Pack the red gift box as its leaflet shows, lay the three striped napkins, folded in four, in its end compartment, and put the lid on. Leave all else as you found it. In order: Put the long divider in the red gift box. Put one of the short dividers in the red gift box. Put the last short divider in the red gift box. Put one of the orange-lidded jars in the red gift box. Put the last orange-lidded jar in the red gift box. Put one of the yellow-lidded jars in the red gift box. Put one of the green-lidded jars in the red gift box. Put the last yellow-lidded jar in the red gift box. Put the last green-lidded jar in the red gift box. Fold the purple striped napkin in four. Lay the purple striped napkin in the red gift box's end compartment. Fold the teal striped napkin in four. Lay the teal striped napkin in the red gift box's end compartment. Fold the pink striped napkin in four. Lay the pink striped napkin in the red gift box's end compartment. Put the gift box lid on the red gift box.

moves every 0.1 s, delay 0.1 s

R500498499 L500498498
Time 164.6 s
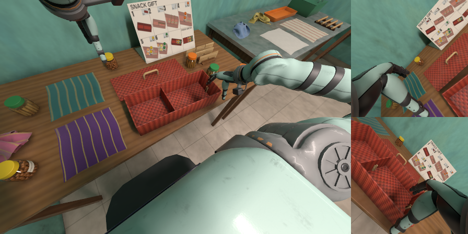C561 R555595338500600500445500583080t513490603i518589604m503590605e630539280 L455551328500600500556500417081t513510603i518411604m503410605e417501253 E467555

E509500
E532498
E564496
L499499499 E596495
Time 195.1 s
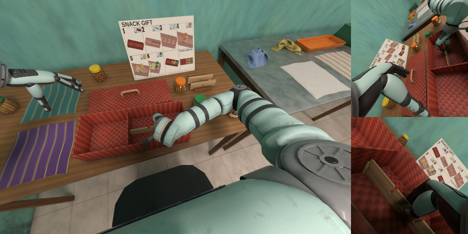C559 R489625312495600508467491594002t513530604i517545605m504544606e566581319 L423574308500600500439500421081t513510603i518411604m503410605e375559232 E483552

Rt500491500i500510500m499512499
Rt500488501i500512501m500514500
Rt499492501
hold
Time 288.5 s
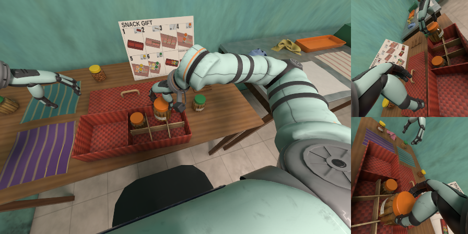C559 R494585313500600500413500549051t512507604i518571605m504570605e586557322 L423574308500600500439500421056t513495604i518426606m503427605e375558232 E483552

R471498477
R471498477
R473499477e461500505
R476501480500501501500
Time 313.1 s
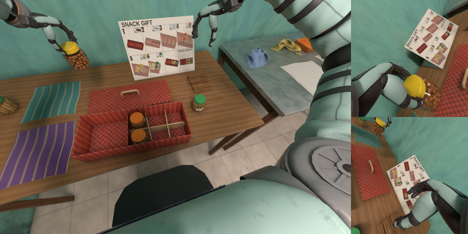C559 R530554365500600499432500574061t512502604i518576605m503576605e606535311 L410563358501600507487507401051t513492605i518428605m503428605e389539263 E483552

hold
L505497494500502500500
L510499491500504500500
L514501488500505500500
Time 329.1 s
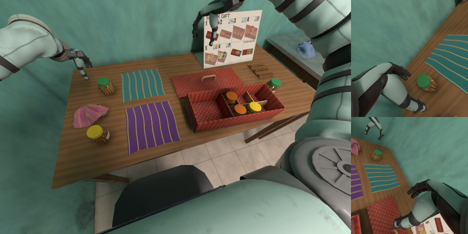C559 R531553365500600500432500574061t512502604i518576605m503576605e606535311 L414587355500600500522500402068t512501605i518420606m503420605e390548264 E483552

L497510510m500498500
L497512512
L496514513
L495516515
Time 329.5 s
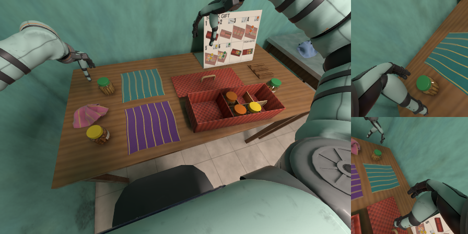C559 R531554365500600500432500574061t512502604i518576605m503576605e606535311 L413592360500600499522499402076t512505605i518416606m503417606e392551267 E483552

L495518517
L496519518
L496520516
L496520512501501500500
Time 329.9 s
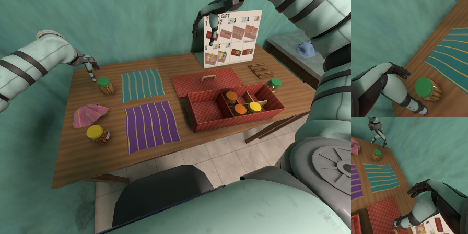C559 R531554365500600500432500574061t512502604i518576605m503576605e606535311 L411601368500600499522499402076t512505605i518416606m503416605e399556273 E483552

L497520508
L499519504
L500516501
L499514499
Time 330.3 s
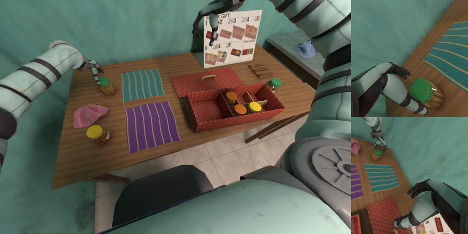C559 R531554365500600500432500574061t512502604i518576605m503576605e606534311 L409610373500600499521499402076t512505605i518416606m503416605e405560276 E483552

L499512499
L500509499
L500506499
hold
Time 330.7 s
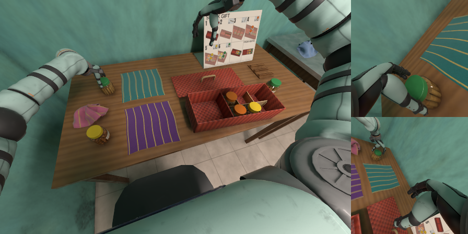C559 R531554365500600500432500574061t512502604i518576605m503576605e606534311 L409616373500600500521500402076t512505605i518416606m503416605e406563277 E483552

hold
hold
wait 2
L500498497
hold
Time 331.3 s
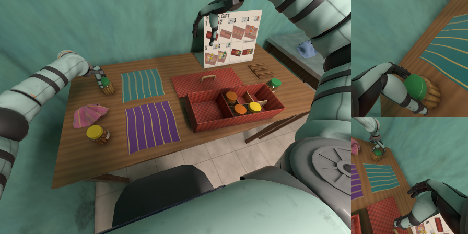C559 R531554365500600500432500574061t512502604i518576605m503576605e606535311 L409617373500600500521500402076t512505605i518416606m503416605e407564277 E483552

hold
hold
L501498498t500495500i500504500m501505500
Lt500489500i500510500m501511500
Lt500489500i500510500m500512500
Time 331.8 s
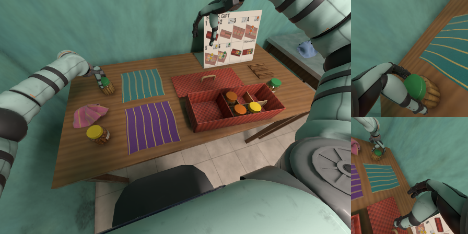C559 R531554365500600500432500574061t512502604i518576605m503576605e606534311 L409617373500600500521500402071t513502605i518419606m503419605e406564276 E483552

Lt500490500i500509500m500510500
Lt500497500i500502500m500505500
Lt500501500i500497500m500500499
Lt500492500i500503500m500502500
Lt501481498i499510499m500506499
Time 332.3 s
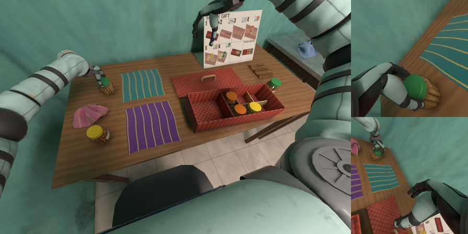C559 R531554365500600500432500574061t512502604i518576605m503576605e606534311 L409617373500600500521500402055t513495605i518426606m503428605e406564276 E483552

Lt502474496i499515499m500509499
Lt502477496
Lt501476495i500516498m500512498
hold
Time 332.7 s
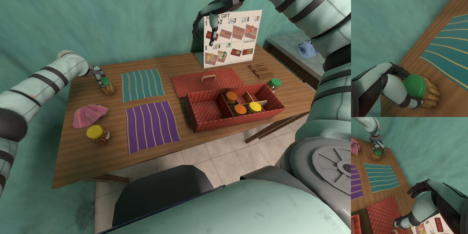C559 R531554365500600500432500574061t512502604i518576605m503576605e606534311 L409617373500600500521500402050t513491605i518427606m503428605e406564276 E483552

Lt501476496
Lt501477497i499513499m501510499
Lt501480497i499511499m501508498
R498499497t500494500i499506500m500506500 L500497498t500485499i500508500m501506499
R494501495500499500500t500493500i499507500m500508500 L500495498t500487499i500506500
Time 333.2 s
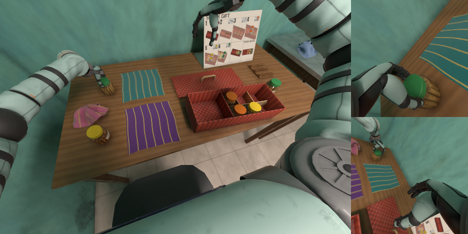C559 R530554365500600500432500574061t512502604i518577605m503576605e606534311 L409617373500600500521500402051t513492605i518429605m503429605e406564276 E483552

R490502493500498500500i500506500 L500493498
R487503491500498500500 L500492498t500485498i500508499
R485504490500497500500 L500491498t501478497i499512499m500509499
R483505489500497500500 L500489498t501477497i499513499
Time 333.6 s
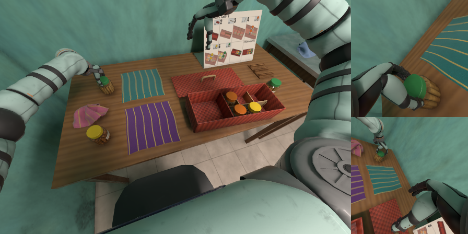C559 R526555362500600500430500572076t512495604i518584605m503584605e605535312 L409615373500600500521500402051t513493604i518428605m504429605e406563276 E483552

R481506487500497500500 L500488498
R479507486500496500500 L500488497t501479497i500512499
R477507485500496500500 L500487497
R475508484500495500500 L500486498
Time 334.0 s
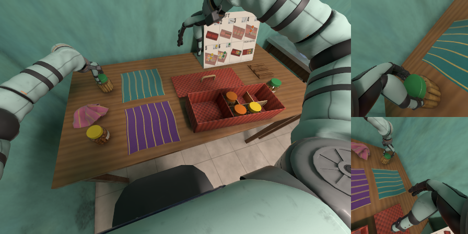C559 R517559357500600500426500568076t512495604i518584606m503584605e601537315 L409611372500600500521500402051t513492605i518428605m503429605e404561276 E483552

R473509483500495500500 L500485498t500480497i499511499
R470510482500495501500 L501483498
R468511480500494501500 L501482498
R467512479500494500500 L500482497t501481498i500510500m500508499
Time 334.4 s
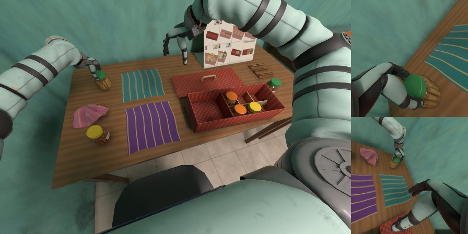C559 R504564349500600499421500562076t512495604i518584606m503584605e594539319 L410604372500600500521500402051t512492604i518428605m503429606e404559276 E483552

R466513478500494500500 L500481497t501482498
R465512478501493501500 L500481497t501483498e500489502
R464512478501493501500 L500481497
R465513478500494500500 L499481495
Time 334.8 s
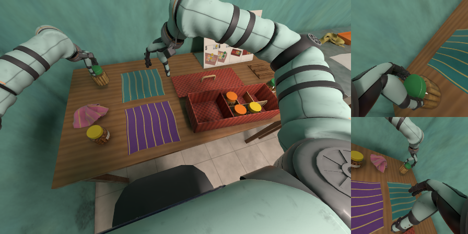C559 R489570340500600500415500553076t512495604i518584606m503584605e583542324 L409597372500600500521500402051t512492605i518428606m503429606e402555275 E483552

R465513478500494500500 L498482494500501500500t501480497i499512499m501509498
R465512478500493501500 L496483492500502500500t501479497
R465512478500493501500 L495485490500503500500
R465512478500494500500 L493487488500503500500m500509498
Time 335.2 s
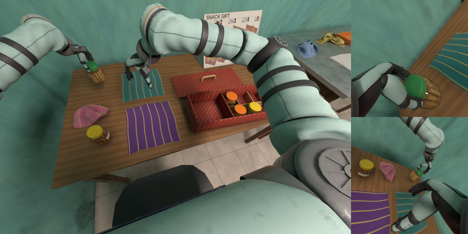C559 R473577330500600500410500545076t512495604i518584606m503584605e569546327 L408590369500600500519500402051t513492604i518428606m504429605e400551273 E483552

R465513477500494500500 L492489487500503500500
R466513478501493501500e466516498 L492490487500504500500t501481497i500511499m500508498
R466512478501493501500e466516496 L492491486500504500500
R466512478500494501500 L491491486499504500500
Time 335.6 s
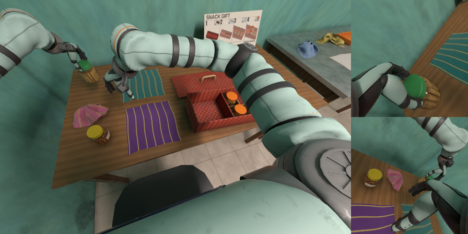C559 R457583321501600500406501535076t512495604i518584606m503584605e553550327 L404586364500600500513500401051t512492604i518429606m503430605e395550269 E483552

R466512479500494501500 L491491486499504500500t501482498i499509499m500508499
R466513479500494501500 L492492486500504500500t501483498m500507499
R468514479500494501500 L492492487500504500500i499508500
R471515480501495501500 L492492488500503500500t500485499i500508500
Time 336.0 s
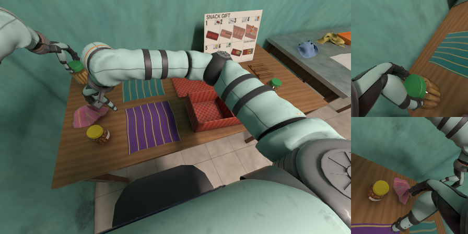C559 R441589311501600500404501526076t512495604i518584606m503584605e537555323 L400583358500600500507500400051t513492604i518428605m503429605e390549263 E483552

R474517481500497501500 L493493488500503500500
R478519483 L494493489500503500500
R483520485 L494493490500503500500t501481498i500510500m501508499
R487520488501500501500 L495493490499503500500t501478497i500512499m501509499
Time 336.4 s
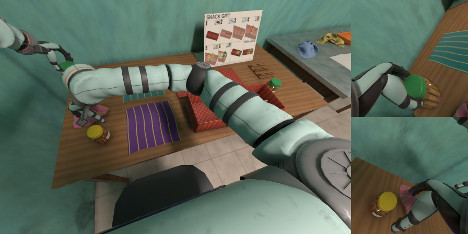C559 R430598303501600500403501522076t512495604i518584606m503584605e525559317 L397581354500600500502500400051t512492604i518428606m503429605e386548258 E483552

R490520491 L496494491499503500500t501477497i499513499
R493520493 L497495492500502500500i499513499
R496519495 L496495493500502500500
R498517496 L497494494t501478497m500509498
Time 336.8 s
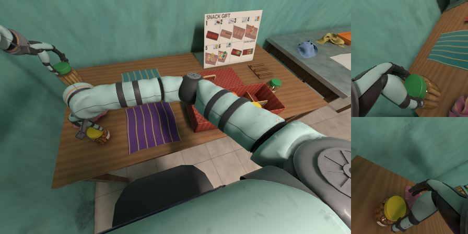C559 R425608299500600500402500522076t512495604i518584606m503584605e520565313 L394580350500600500499500400051t512492605i518429606m504429605e384547255 E483552

R500515498 L498495494500501500500
R501512499 L498496495500501500500
R502509499 L499496496500501500500
R502507499 L500496496500501500500
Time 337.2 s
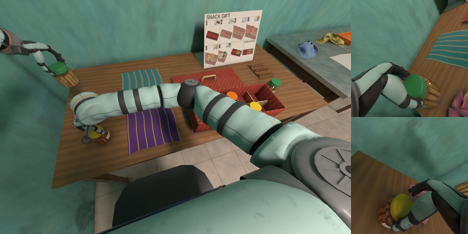C559 R424615299500600500402500522076t512495604i518584606m503584605e520569311 L392579348500600500497500400050t512492605i518429606m503430605e383547253 E483552

R501504499 L500497497
hold
hold
hold
hold
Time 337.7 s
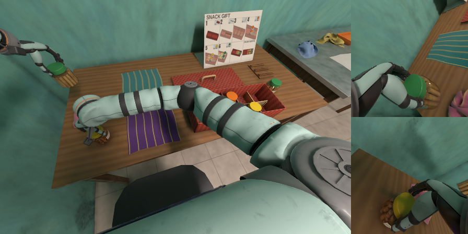C559 R424617299500600500402500522076t512495604i518584606m503584605e520571310 L392578348500600500496500400050t512492605i518429606m503430605e383547252 E483552

R502498500
R503498500 L503498500
hold
hold
L502497499
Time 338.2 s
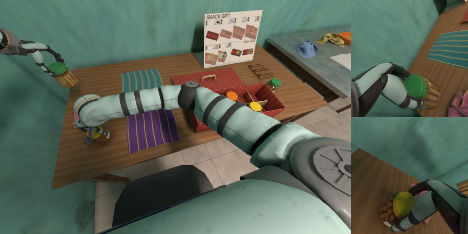C559 R425617299500600500402500522076t512495604i518584606m503584605e520571310 L392578348500600500496500400050t512492605i518429606m503430605e383547253 E483552

hold
Rt500503500i500498500m500497500
Rt500508500i500492500m500492500
Rt500512500i500489500m500488500
Rt500511500i500490500m500488500
Rt500502500i499500500m500499500
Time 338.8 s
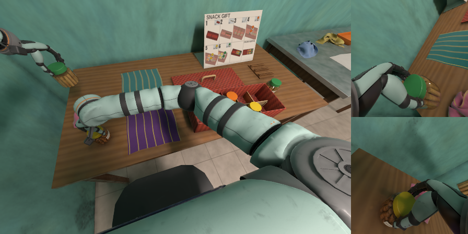C559 R425617299500600500402500522061t512502605i518576606m503577605e520571310 L392578348500600500496500400050t512492605i518429606m503430605e383547253 E483552

Rt501509500i500496500m500498500
Rt501518498i500489499m500495499
Rt502525497i500484499m500492499
Rt501522497
Rt502525495i499482498m500489498
hold
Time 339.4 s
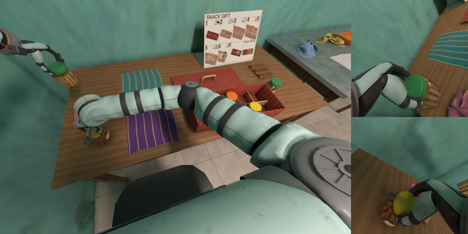C559 R425617299500600500402500522050t513509605i518572606m503572605e520571310 L392578348500600500496500400050t512492605i518429606m503430605e383547253 E483552

hold
Rm501490499
R502497499t501522497i500485499m501492499
R502493499t501519497i500487499
R501488499t500517498i499489499m500493499
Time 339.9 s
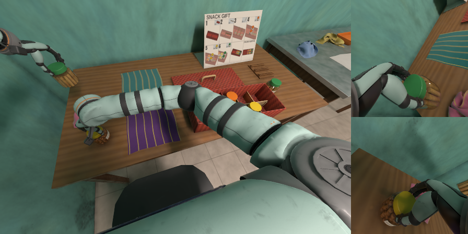C559 R425617299500600500402500522050t513509605i518572606m503571605e520571311 L392578348500600500496500400050t512492605i518429606m503430605e383547253 E483552

R501483499t500515498i499490499m500494499
R502478500t500514498i499491499
R504475501499499500500t500514499
R506472503499498500500
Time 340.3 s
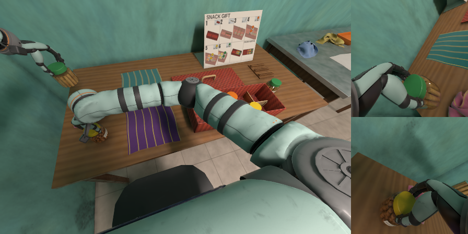C559 R425610299500600500402500522051t513508604i518572605m503571605e520567312 L392578348500600500496500400050t512492605i518429606m503430605e383547253 E483552

R513471507500497500500t501516499i500490500
R520472512500496500500t501519497i500489499
R525475515500494500500t501522497i500487499m501493499
R527478516500493500500t501523497i499486499m501492499
